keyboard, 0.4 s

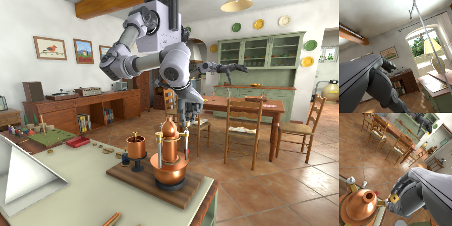R 62 184 588, 0 100 0, 57 0 82, 20, tips 15 27 124, 22 62 126, 5 63 125, -12 43 56, -28 40 51. L 458 41 1125, 42 71 -57, -71 65 28, 96, tips 15 12 123, 26 -105 124, 5 -106 125, -16 -106 122, -40 -102 103. Base. Camera 467, 0 25 97, 100 1 0

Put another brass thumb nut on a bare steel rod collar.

R> a1 f5 x15
